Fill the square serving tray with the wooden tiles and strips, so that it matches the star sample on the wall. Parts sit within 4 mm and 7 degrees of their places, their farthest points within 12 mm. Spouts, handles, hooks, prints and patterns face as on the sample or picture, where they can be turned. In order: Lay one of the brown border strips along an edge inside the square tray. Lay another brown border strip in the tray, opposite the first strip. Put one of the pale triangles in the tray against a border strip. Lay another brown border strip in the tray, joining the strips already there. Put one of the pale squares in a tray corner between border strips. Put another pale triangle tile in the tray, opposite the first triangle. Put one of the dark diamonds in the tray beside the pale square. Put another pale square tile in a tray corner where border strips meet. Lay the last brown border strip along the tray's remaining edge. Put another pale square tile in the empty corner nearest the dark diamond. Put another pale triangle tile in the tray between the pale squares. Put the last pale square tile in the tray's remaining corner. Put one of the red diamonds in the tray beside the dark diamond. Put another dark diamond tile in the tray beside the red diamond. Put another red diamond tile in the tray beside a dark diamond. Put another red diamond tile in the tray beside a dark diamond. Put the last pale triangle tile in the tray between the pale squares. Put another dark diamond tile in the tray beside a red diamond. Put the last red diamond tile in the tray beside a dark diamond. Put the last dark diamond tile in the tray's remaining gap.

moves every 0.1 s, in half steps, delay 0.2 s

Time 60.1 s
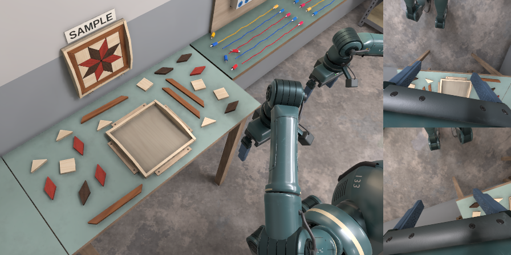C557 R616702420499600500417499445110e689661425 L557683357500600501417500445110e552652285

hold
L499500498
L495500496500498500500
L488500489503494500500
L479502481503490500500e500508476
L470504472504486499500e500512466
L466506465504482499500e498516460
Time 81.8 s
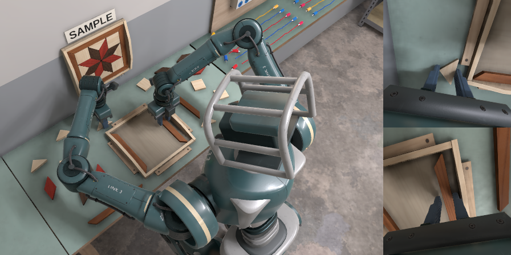C557 R490756423499600501575500567026e552663441 L433760421500600500562500422033e435710346

R479506459
R487514471
R495518487
R501516497
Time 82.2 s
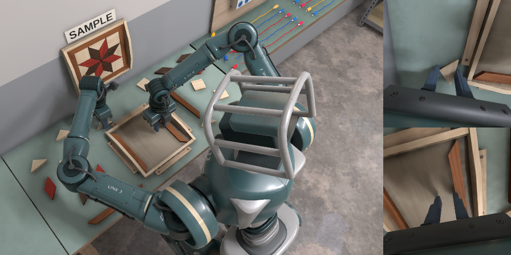C557 R487757416500600501574500567026e547663437 L433760421500600500562500422033e435710346

R507510505
R513504513
R517500516
R516500514
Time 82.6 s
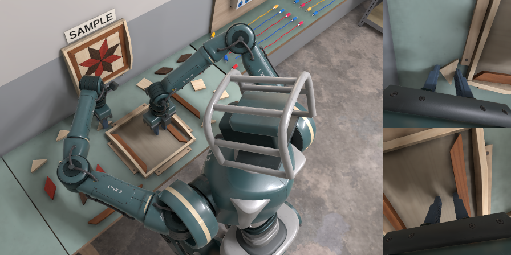C557 R489760417500600501574500567026e548664437 L433760421500600500562500422033e435710346

R512500510 L499492498
R506500508 L499478498
R505500506 L504464498500504500500
R504500503 L511458495500512500500
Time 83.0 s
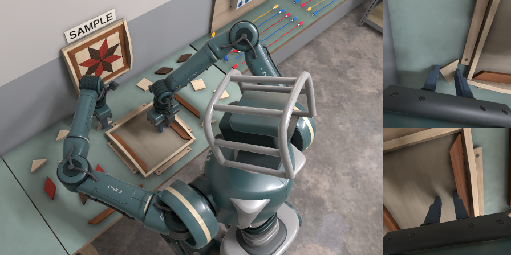C557 R491759419499600501574500567026e550663439 L433758421500600500562500422033e435709346

R501492502 L519460488500524500500
R500478500 L528470479500534500500
R503464510 L537482470500546500500
R509458527 L544492467500558500500
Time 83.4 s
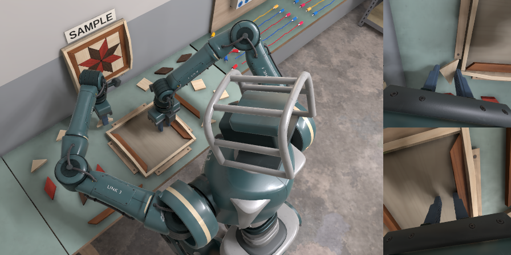C557 R491757420499600501574500567026e551663439 L438750418500600501546500411033e434706344

R520462553500498500507 L549498464499564498500
R531474579500494500500 L551502463499566498500
R536486598500492500500e565522559 L553502462500566500500
R540496605500492500500e569542570 L551500463500566500500
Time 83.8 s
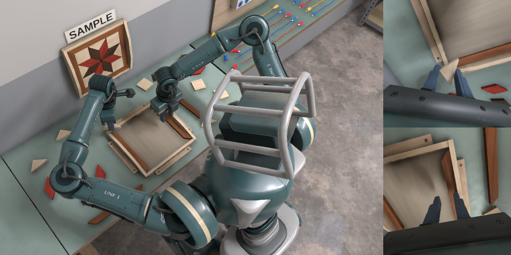C557 R495750429499600501573500569033e560661444 L447750411500600501508501400033e432706338

R537506600500494500500e564550564 L551500463499564498500
R530514581500496500500e548550550 L551500463497564499500
R522520556500496500500e531542536 L549500464498562501500
R514522536e515528521 L544500467500556500500
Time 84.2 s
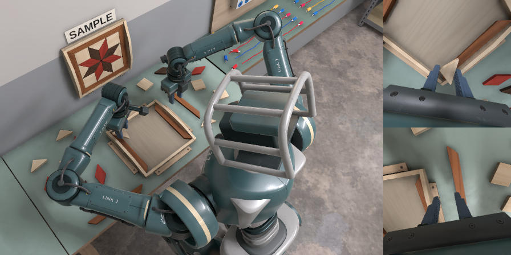C557 R503751449499600500570501572033e573670457 L457750404500600501461501408033e431707334

R507516519e505516511 L536504473499546498500
Re499506503 L528512479499536498500
R501502502 L520518486500526500500
L511520490500516500500
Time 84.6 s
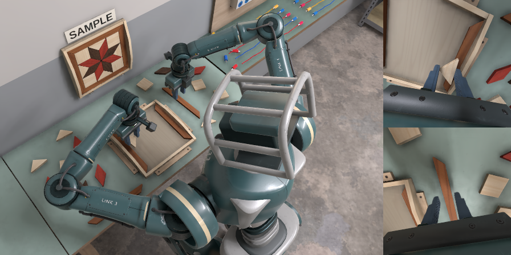C557 R505754454499600500569501573033e575674460 L465751398500600500432500427033e431708332

L506516495500508500500
hold
hold
hold
